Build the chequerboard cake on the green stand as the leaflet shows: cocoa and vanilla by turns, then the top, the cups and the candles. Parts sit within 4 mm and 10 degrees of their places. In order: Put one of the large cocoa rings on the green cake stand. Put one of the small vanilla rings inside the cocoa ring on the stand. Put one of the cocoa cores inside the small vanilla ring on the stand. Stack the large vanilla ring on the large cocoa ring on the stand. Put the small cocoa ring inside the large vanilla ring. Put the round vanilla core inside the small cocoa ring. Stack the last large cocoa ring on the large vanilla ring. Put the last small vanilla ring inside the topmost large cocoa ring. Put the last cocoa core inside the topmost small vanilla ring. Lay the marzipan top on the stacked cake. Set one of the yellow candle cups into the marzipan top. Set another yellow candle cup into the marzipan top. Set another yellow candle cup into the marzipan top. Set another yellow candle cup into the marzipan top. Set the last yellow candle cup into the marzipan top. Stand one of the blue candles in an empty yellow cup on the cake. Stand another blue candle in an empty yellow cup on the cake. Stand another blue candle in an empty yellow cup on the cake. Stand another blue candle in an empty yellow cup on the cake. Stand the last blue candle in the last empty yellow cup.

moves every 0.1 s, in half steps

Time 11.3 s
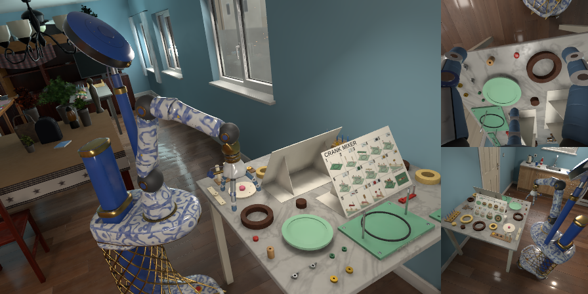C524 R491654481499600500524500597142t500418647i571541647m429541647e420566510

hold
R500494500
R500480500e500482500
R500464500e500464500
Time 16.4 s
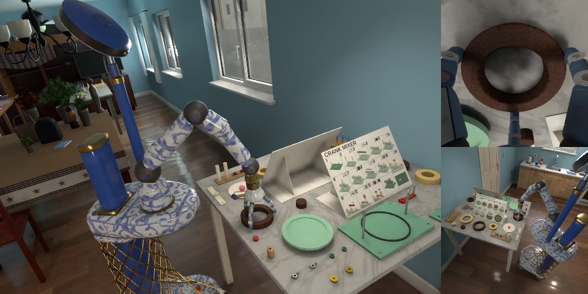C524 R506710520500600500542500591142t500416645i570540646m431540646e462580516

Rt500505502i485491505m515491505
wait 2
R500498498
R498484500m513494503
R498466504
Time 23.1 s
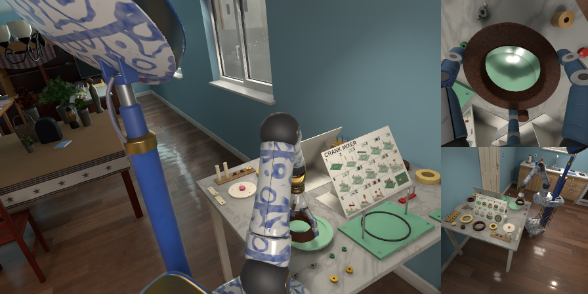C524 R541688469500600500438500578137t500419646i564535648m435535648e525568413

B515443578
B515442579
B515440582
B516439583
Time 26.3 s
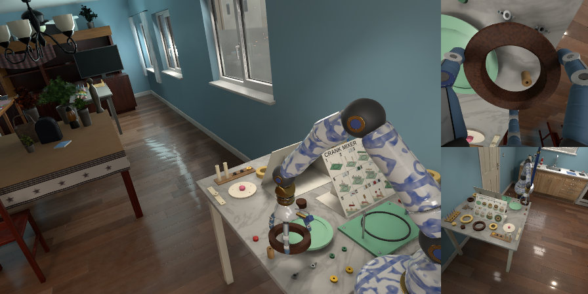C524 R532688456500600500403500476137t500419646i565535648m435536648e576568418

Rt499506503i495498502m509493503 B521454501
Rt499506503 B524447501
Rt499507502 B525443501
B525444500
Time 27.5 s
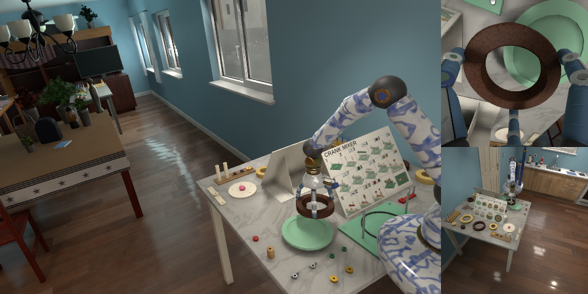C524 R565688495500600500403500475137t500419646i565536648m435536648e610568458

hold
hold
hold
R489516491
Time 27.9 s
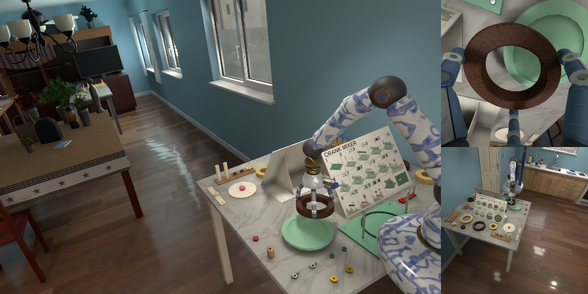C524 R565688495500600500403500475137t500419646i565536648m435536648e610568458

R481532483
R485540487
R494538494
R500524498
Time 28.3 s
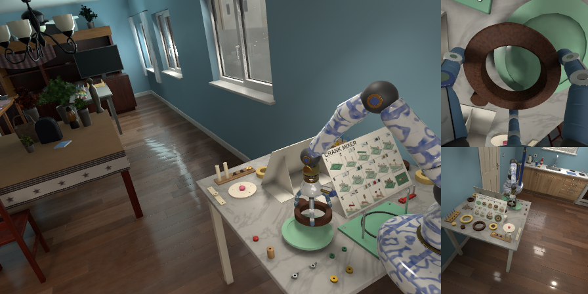C524 R563696493500600500403500475137t500419646i565536648m435536648e605572460

R500508500
hold
R500498500
hold
hold
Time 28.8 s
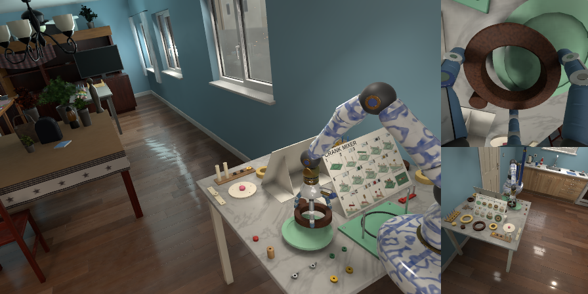C524 R562697493500600500403500475137t500419646i565536648m435536648e605573460

R483498479
R466500458
R459500448
R461502454
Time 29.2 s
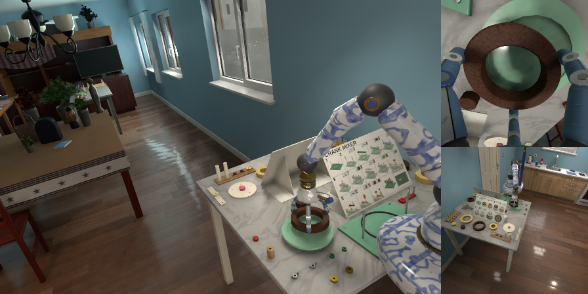C524 R557697485500600500403500475137t500419646i565536648m435536648e602573457

R472506467
R485510483
R494514494
R500516498
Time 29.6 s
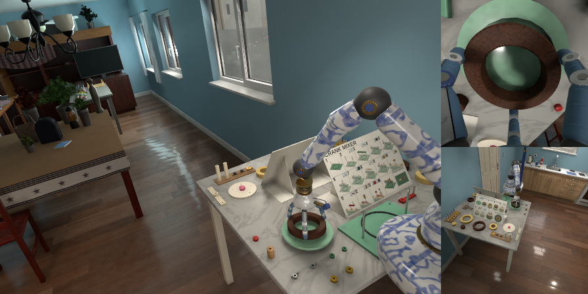C524 R553699481500600500403500475137t500419646i565536648m435536648e598574455

R500514500t499506502m508494502
R500510500
R500506500
R500504500
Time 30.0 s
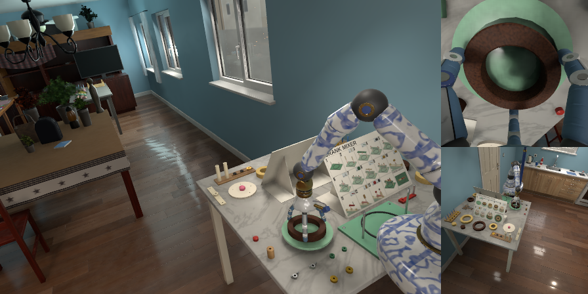C524 R553702481500600500403500475137t500419646i565536648m435536648e597576456

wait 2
Rt499505502i496498501m506495502
Rt500502501i499499501m502498501
Rt500499500i501500500m499500500
R502498500t500499500i501501500m499501500
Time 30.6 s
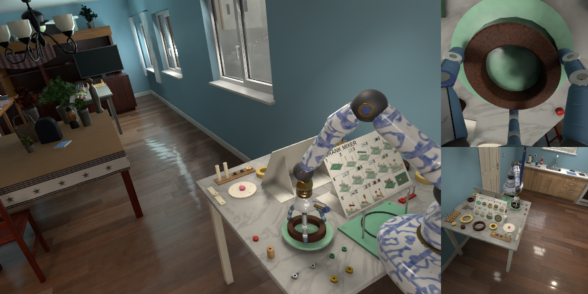C524 R553702481500600500403500475140t500418646i566537648m434537648e597576456

Rt500498500i501501500m499501500
R500494500t500498500i502501500m498501500
R500480500t500495498i505503498m495503498
R500464498t500492496i510506495m490507495
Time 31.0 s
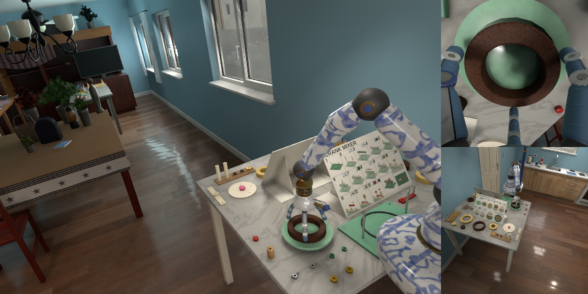C524 R553699481500600500403500475142t500414645i570539647m430539647e598575456

R500458500t500494496i509506494
R502460500t500497498m494505496
R500476500i503503498m497502498
R500492500
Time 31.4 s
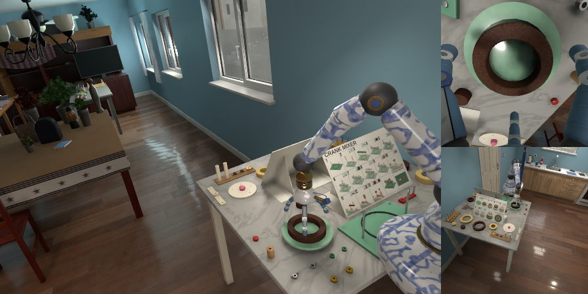C524 R553693480500600500403500475142t500409642i578545642m423544643e601571453

Rt500501500m499501499
hold
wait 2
R520494505500502500500t500506504i494496504m505497504
R545486510500504500500t500512505i489494505m510494505
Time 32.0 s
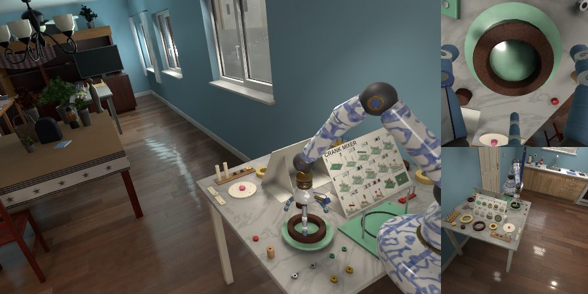C524 R554692481500600500403500476142t500411643i577545643m423545643e602570453

R569480512500506500500t500512504i488493504m511493504
R585474515500508500500t500509502i490494502m511493502
R593472517500510500500i496497500m505497500
R599470519500510498500i497498500m504498500
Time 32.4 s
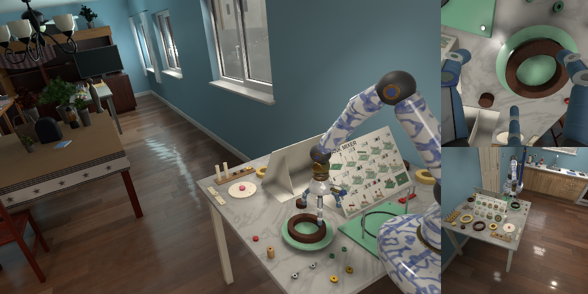C524 R571687485499600500402499482134t500424647i564537647m436537647e614563451

R601470519500510498500t500503500
R601472521500510498500t500502500
R601474521498510498500
R601476523498510498500t500502500i495497501m506497501
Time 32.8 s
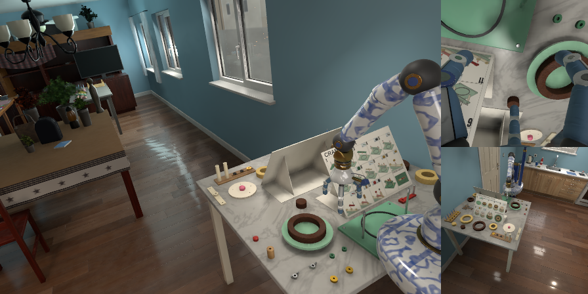C524 R593681489499600500401499489130t500427647i563536647m437536647e627557447

R601480525500510498500t500501500i500500499m501500500
R602482527500512498500t500502500i497499501m503498501
R602486529500510498500t500500499i502502499m497501499
R604488529500510498500
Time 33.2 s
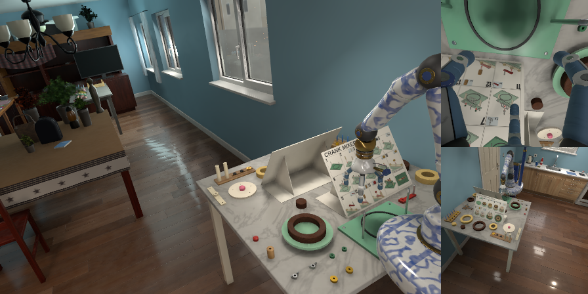C524 R616677495499600500400499497125t500429647i561535647m440535647e636555444

R602490531500510498500
R600494535500510498500i501500500m499501500
R600498535500510498500
R602500537502510498500
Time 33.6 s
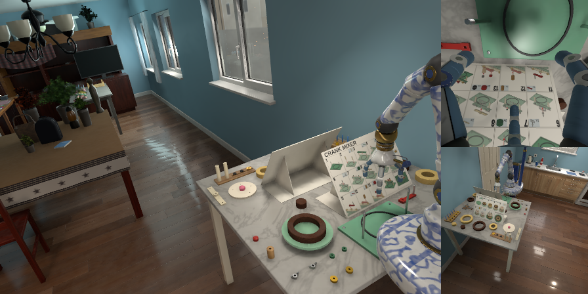C524 R637676503499600499400499504129t500428646i563536647m437536647e641555446

R600502539502510498500
R596502543500510498500
R597504545500510498500
R597504549502510498500e519522547
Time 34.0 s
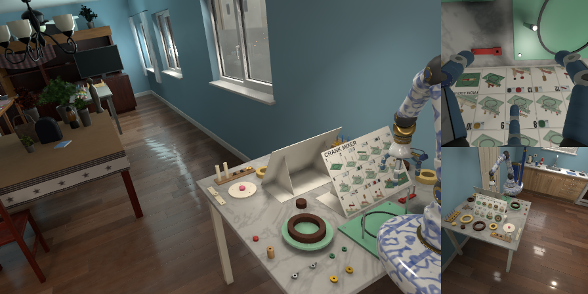C524 R659676512499600499401499512129t500428646i563536647m437536647e647558454

R593504551502512498500
R589504553502510498500
R589506555500510498500
R589506559500510498500
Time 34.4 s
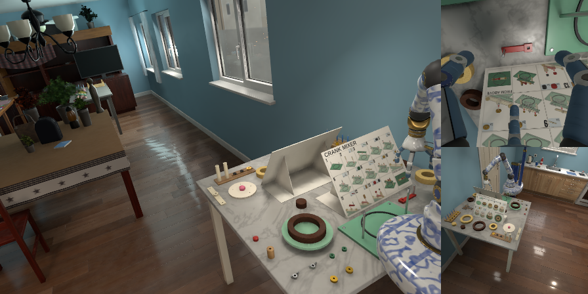C524 R678677524499600499402500520129t500428646i563536647m437536647e653565466

R586508564502510498500
R584508564502510500500
R584512564502510500500
R582520564502510498500
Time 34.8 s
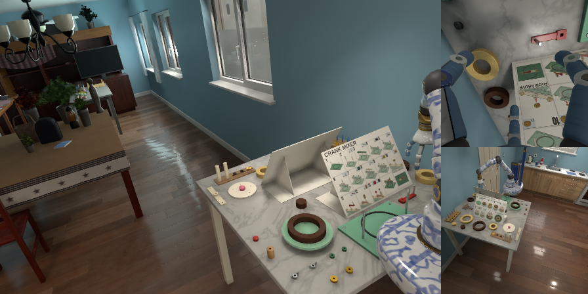C524 R697679538499600499404499527128t500428646i562536647m437536647e662576478

R575534562502510498500
R569548558504510498500
R557562547504510500500
R540568534502510500500
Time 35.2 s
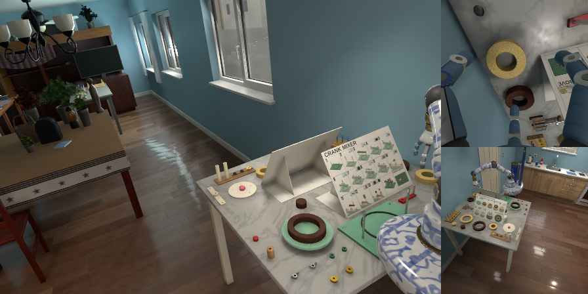C524 R712689550499600499406500534128t500428646i562536647m437536647e672593488

R521562521502508498500
R507548510
R498524504
R498506502502502500500
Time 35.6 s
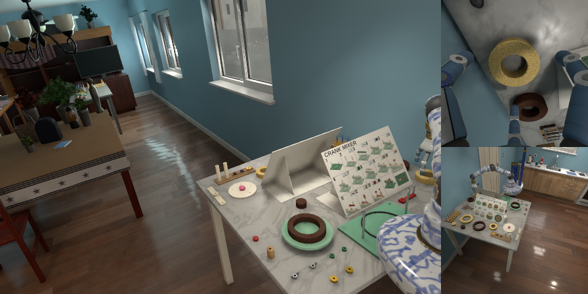C524 R715699553500600500407500538128t500428646i562536647m437536647e675602492

hold
hold
R500516498t500507500i495498500m505497500
R500532496t500512500i491495500m510494500
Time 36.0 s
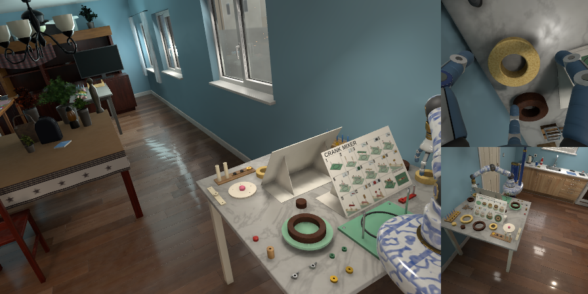C524 R715701553500600500408500538126t500429646i562536647m438536647e675602492

R500544498t500512500i490494500m510494500
R500546500t500508500i490494500m510494500
R500532500i490494500m510494500
R500514500t500503500i491495500m509495500
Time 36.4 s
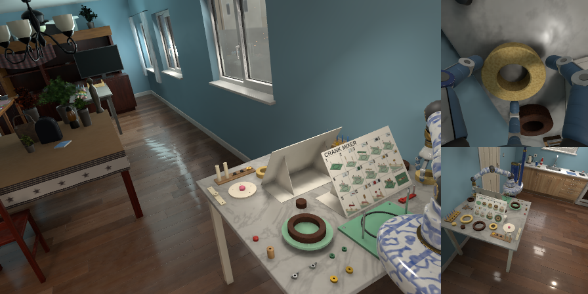C524 R715709553500600500408500538099t500442646i549529647m451528647e676607493

R500506500t500505500i496498500m504498500
R500502500t500496500
Rt500500501i494496500m506496500
Rt500504501i489494500m511493500
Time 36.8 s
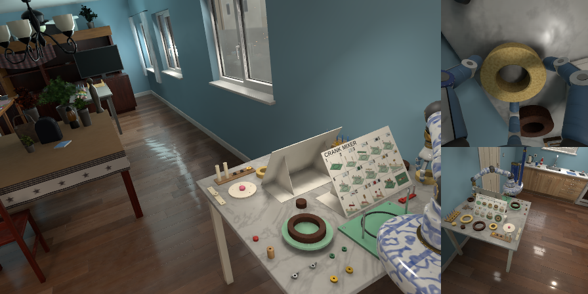C524 R715710553500600500408500538095t500441647i547526647m453526647e677607493

Rt500507500i487493499m513493499
Ri488494499
Rt500506500
R500498500
R500482498
R498460498
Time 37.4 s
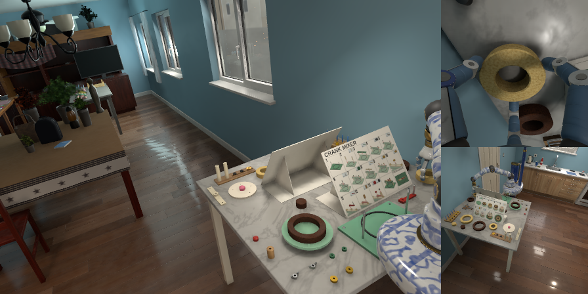C524 R715708553500600500408500538092t500442647i545525647m455525647e676606493

R492434494m510496499e481458489
R483416491
R465412480
R450418467
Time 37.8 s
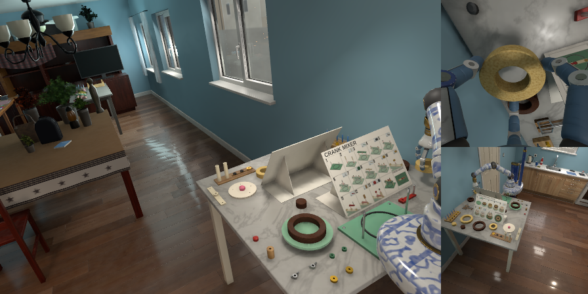C524 R709690549500600501408500538091t500442647i545525647m456524646e671594489

R432434456
R417456448
R409476443i490495499
R407490441
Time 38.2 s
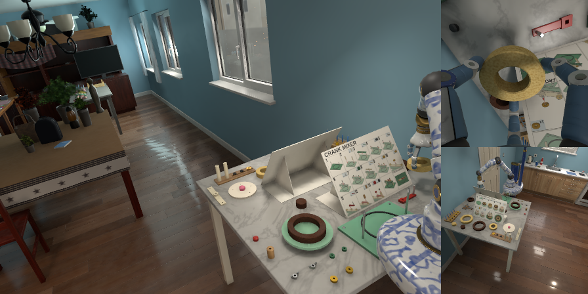C524 R692682537500600501408500538090t500442647i544525647m456524646e660576478

R407496441
R405500443
R403500445
R403500447e452468463
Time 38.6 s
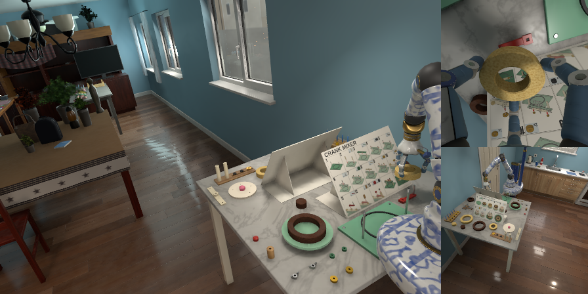C524 R671682525500600501408500538090t500443647i544525646m456524646e650566468

R401498447
R401498449
R403498451i491495499
R401498455
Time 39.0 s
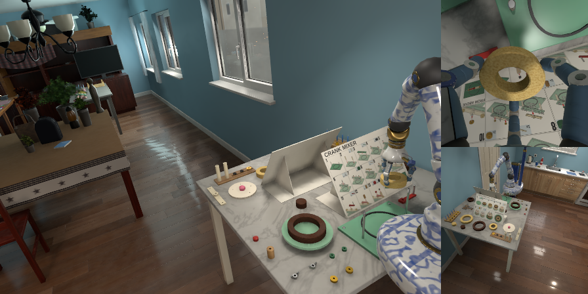C524 R650682513500600501408500538089t500443647i544524646m457524646e641560459

R399496455
R400496457
R398498457
R398500459
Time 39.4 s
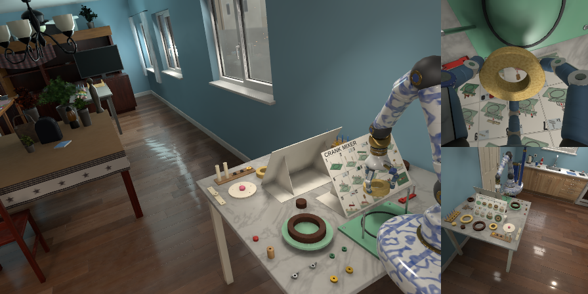C524 R628681503501600501408500538089t500443647i544524646m457524646e635557451

R398500461
R398502461
R398502463
R394504466m508496499
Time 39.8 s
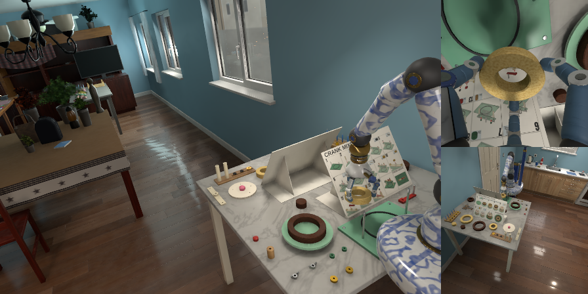C524 R606682495501600501408501538089t500443647i544524646m457524646e628557447

R394506468
R394508470498500502500t500505500
R396510471m508496500
R394512472
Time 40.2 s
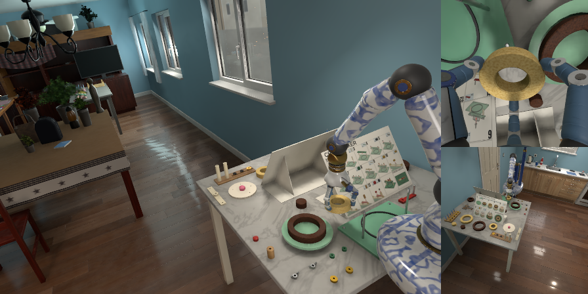C524 R583684488501600500408501539088t500443647i544524646m457523646e619560446

R394514474e442522499
R394516474e440526497
R401520475e442530499
R413522479
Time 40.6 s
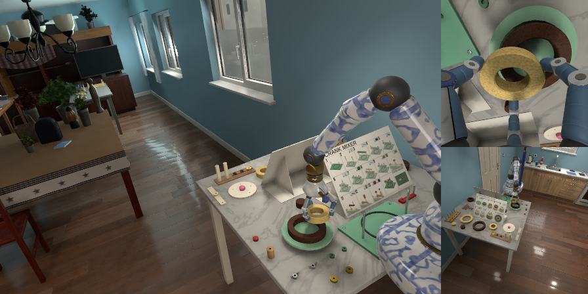C524 R561688482501600500408501538088t500443647i544524646m457523647e605565446

R437526483
R463526490
R484516497
hold
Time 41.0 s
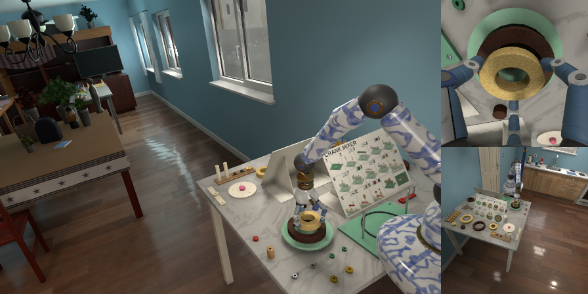C524 R554693480501600500408501538088t500443647i544524646m457523647e598570447

hold
hold
Ri492495500
hold
hold
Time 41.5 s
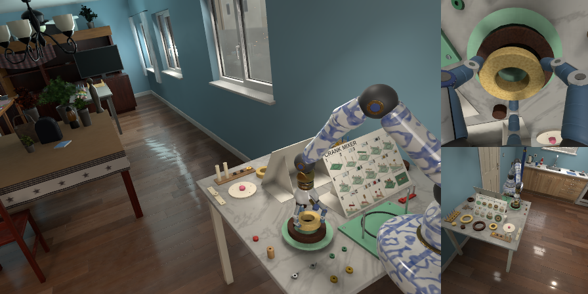C524 R554693480500600500408500538088t500443647i544524647m457523647e598570447

R502498502
Rm507497499
R500498500
hold
hold
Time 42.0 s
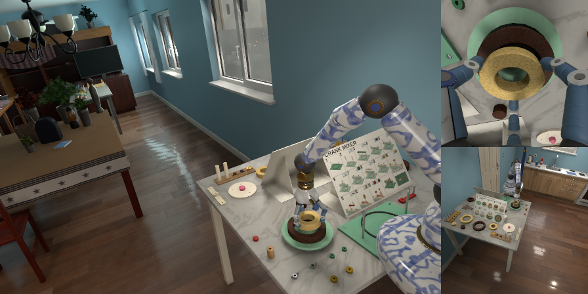C524 R554692480500600500408500538088t500443647i544524647m457523647e599570447

R496498504i491495499
R492500506
R492504508
R494508506
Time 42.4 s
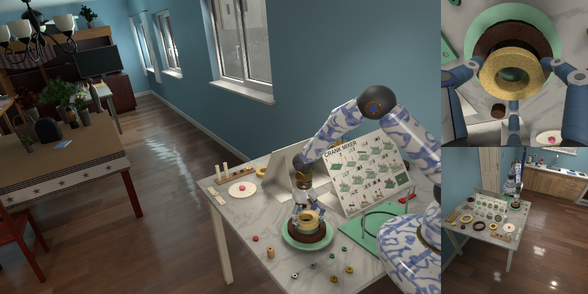C524 R553693481500600500408500538088t500443647i544524647m457523647e598571448

R498512504
R500518500
R500520500
R500518500
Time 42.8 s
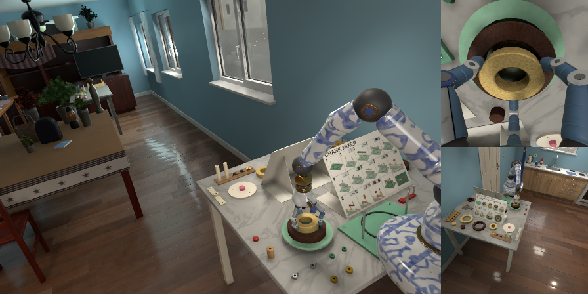C524 R553697481500600500408500538088t500443647i544524647m457523647e596573449

R500512500
R502508500
hold
R500500500
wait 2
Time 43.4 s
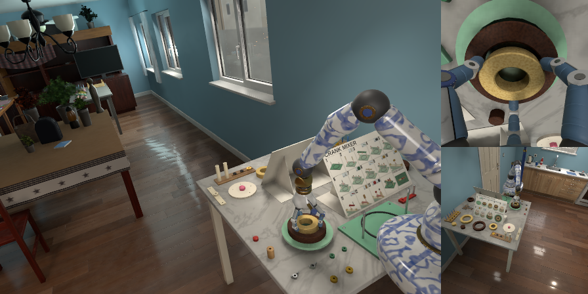C524 R553699481500600500408500538088t500443647i544524647m457523647e595574450

Rt500504500i494497499m505498499
Rt500501500i498499500m502499500
Rt500499500i501500500m499500500
R500498500t500498500i501500500m499501500
Rt500498500i502501500m498501500
Rt500498500i502501500m498501500
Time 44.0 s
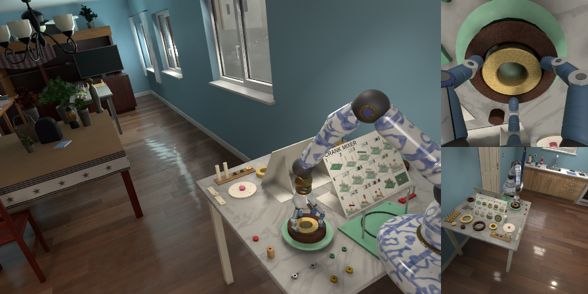C524 R552698481500600500408500538092t500441647i546524647m455524647e595574450

Rt500495500i507505500m493504500
Rt500492500i509507500m489507500
Rt500495500m491507500
Rt500499500
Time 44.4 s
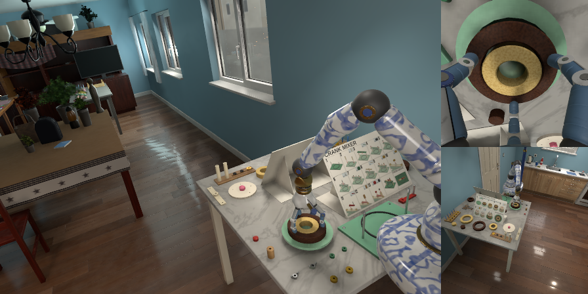C524 R552698481500600500408500538111t500434647i554531647m446531647e595574450

Rt500502500i502502500
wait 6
R500498500
R500496500
R502486500
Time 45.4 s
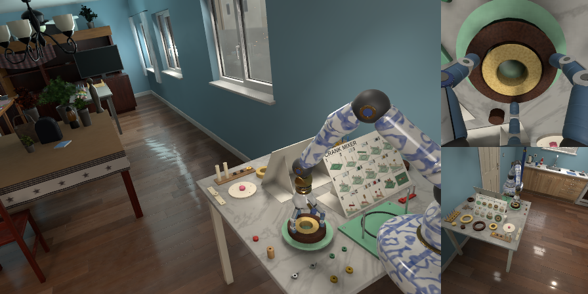C524 R552698481500600500408500538112t500436647i556532647m445532647e595574450

R502474500
R500470500
R500472500
R500482500
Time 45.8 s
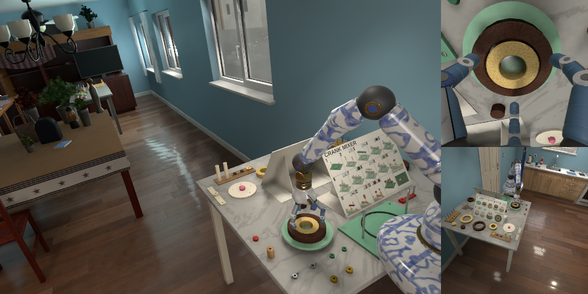C524 R553692481500600500408500538112t500436647i556532647m445532647e598571448

hold
hold
hold
R500500500
R500498504t500504500i498499500m502499500
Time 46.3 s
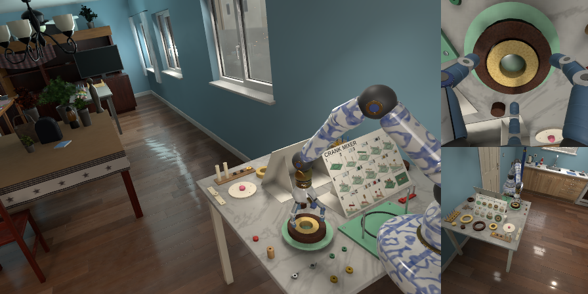C524 R553692481500600500408500538112t500436647i556532647m445532647e598571448

R503490520500504500500t500509500i493496500m507496500
R508482540500510500500t500512500i490494500m510494500
R514484565498516500500i490494500m510494500
R515492587498520500500t500506500i496498500m504498500
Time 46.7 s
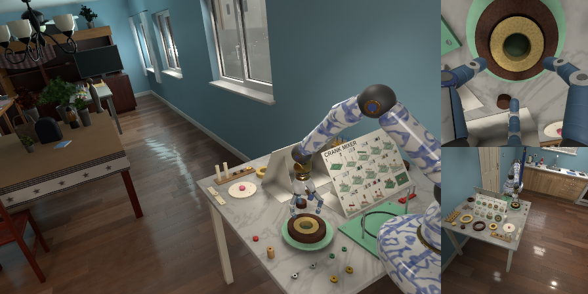C524 R554689492500600499412501547089t500448647i546526647m455526647e599571451

R517506599500524500500t500503500i496498500m503498500
R518516603500524500500t500496500i495498500m505497500
R518518605502524500500i498499500m502499500
R518520605502524502500t500501500
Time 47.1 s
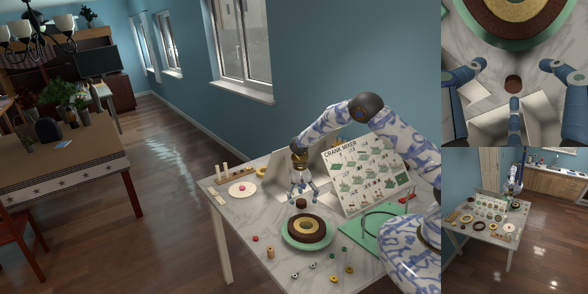C524 R557692515501600499421501562086t500446647i542525647m458524647e598579463

R515524597502524502500t500504500i497498500m503499500
R515528585500522500500t500509499i493495499m508496499
R509532560502516500500t500502500i501500500m499501500
R504530532502512502500
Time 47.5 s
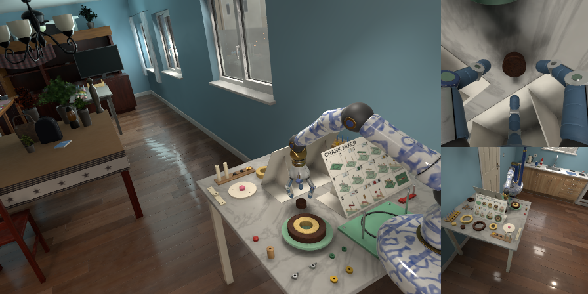C524 R560698531501600499431501573077t500452647i540523647m461523647e596591473

R501518510
R500506502
Rm499500500
hold
R500502498t500503500i497499500m502498500
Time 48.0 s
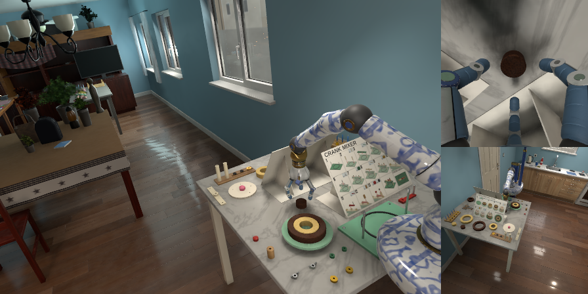C524 R560700532500600499433501574083t500451647i543525647m457525647e596593475

R500514496t500508500i493496500m507496500
R502528494t500512500i490494500m510494500
R502540494t500512500i490494500m511494500
R502544498t500513500i489494500m511494500
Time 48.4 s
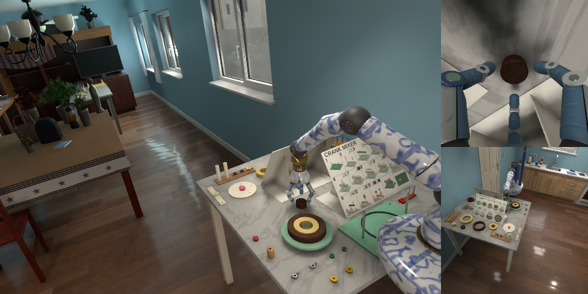C524 R560705531500600499432500574063t500462647i535520647m466520647e595595476

R500532500t500513500i489494500m511494500
R500514500t500505500
Rt500504498i495497498m506497498
Rt500507497i491495496m509495496
